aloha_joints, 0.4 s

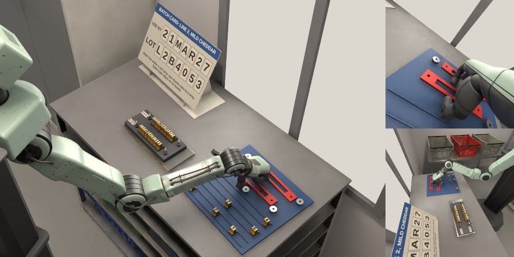R joints 50 29 76 14 -71 -23, 560 -480 789, 0 0 -100, 88 -47 0, 23, tips 22 27 129, 23 86 131, 8 52 89, -13 49 80. Torso joints 587. Camera -517 -743 2249, 62 28 -73, 42 -91 0
[0.881, 0.508, 1.332, 0.244, -1.243, -0.396, 0.20, 0.022, 0.027, 0.129, 0.023, 0.086, 0.131, 0.008, 0.052, 0.089, -0.013, 0.049, 0.080, 0.587]

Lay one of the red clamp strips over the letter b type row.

[0.881, 0.506, 1.322, 0.246, -1.230, -0.400, 0.19, 0.022, 0.029, 0.129, 0.023, 0.085, 0.130, 0.008, 0.052, 0.089, -0.013, 0.049, 0.080, 0.587]
